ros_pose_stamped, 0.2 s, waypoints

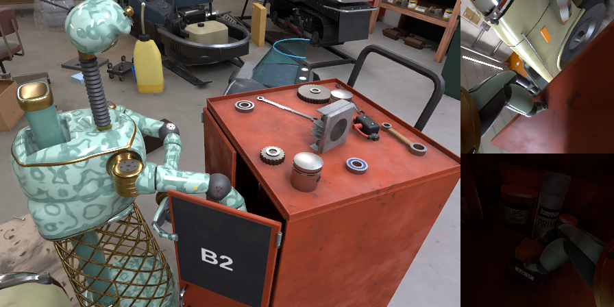R 469 -312 597, 18 53 -83, 97 -24 5, 35, tips 14 17 104, 17 67 109, 3 63 105. L 145 -319 814, 29 -96 0, 96 29 0, 7, tips 12 -27 104, 18 -46 106, 5 -47 105. Camera -5 -885 1502, 38 71 -59, 89 -46 2
right_pose: {position: {x: 0.4691, y: -0.3125, z: 0.5969}, orientation: {x: -0.749, y: -0.594, z: -0.246, w: 0.159}}
right_gripper: {position: 0.0352}
right_thumb: {thumb_x: 0.0141, thumb_y: 0.0171, thumb_z: 0.1043}
right_index: {index_x: 0.0167, index_y: 0.0670, index_z: 0.1086}
right_middle: {middle_x: 0.0027, middle_y: 0.0628, middle_z: 0.1054}
left_pose: {position: {x: 0.1454, y: -0.3191, z: 0.8136}, orientation: {x: 0.422, y: 0.567, z: -0.424, w: 0.566}}
left_gripper: {position: 0.0070}
left_thumb: {thumb_x: 0.0124, thumb_y: -0.0269, thumb_z: 0.1042}
left_index: {index_x: 0.0176, index_y: -0.0460, index_z: 0.1057}
left_middle: {middle_x: 0.0051, middle_y: -0.0469, middle_z: 0.1051}

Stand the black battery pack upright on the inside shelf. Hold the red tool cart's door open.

right_pose: {position: {x: 0.4689, y: -0.3118, z: 0.5953}, orientation: {x: -0.749, y: -0.594, z: -0.246, w: 0.159}}
right_gripper: {position: 0.0209}
right_thumb: {thumb_x: 0.0143, thumb_y: 0.0261, thumb_z: 0.1023}
right_index: {index_x: 0.0167, index_y: 0.0650, index_z: 0.1086}
right_middle: {middle_x: 0.0027, middle_y: 0.0587, middle_z: 0.1044}
left_pose: {position: {x: 0.1436, y: -0.3190, z: 0.8137}, orientation: {x: 0.425, y: 0.566, z: -0.425, w: 0.565}}
left_gripper: {position: 0.0000}
left_thumb: {thumb_x: 0.0168, thumb_y: -0.0609, thumb_z: 0.0864}
left_index: {index_x: 0.0157, index_y: -0.0212, index_z: 0.0918}
left_middle: {middle_x: 0.0043, middle_y: -0.0366, middle_z: 0.0999}
